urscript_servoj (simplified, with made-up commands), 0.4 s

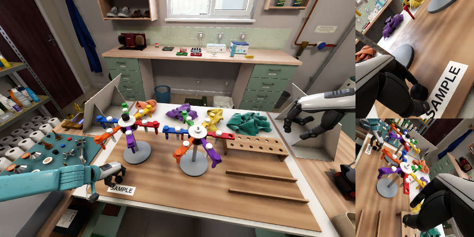R joints 97 74 -72 114 108 -72 -16, 420 -274 371, 0 0 -100, 54 84 0, 9, tips 15 29 124, 15 64 125, 6 43 74. L joints 37 76 -78 115 20 -28 54, 368 322 23, 0 0 -100, -93 37 0, 25, tips 15 -19 124, 15 -75 126, 6 -43 74. Torso joints 365. Base. Head 8 41. Camera 133 12 630, 75 10 -65, 14 -99 0
right: servoj([1.6860, 1.2938, -1.2578, 1.9927, 1.8931, -1.2529, -0.2747])
right: rq_move(231)
right: set_thumb([0.015, 0.029, 0.124])
right: set_index([0.015, 0.064, 0.125])
right: set_middle([0.006, 0.043, 0.074])
left: servoj([0.6394, 1.3238, -1.3576, 2.0088, 0.3409, -0.4869, 0.9385])
left: rq_move(188)
left: set_thumb([0.015, -0.019, 0.124])
left: set_index([0.015, -0.075, 0.126])
left: set_middle([0.006, -0.043, 0.074])
set_torso([0.365])
set_base([0.000, 0.000, 0.0000])
set_head([0.1385, 0.7118])

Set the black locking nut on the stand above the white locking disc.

left: rq_move(254)
left: set_thumb([0.015, -0.030, 0.123])
left: set_index([0.015, -0.063, 0.124])
left: set_middle([0.006, -0.043, 0.071])
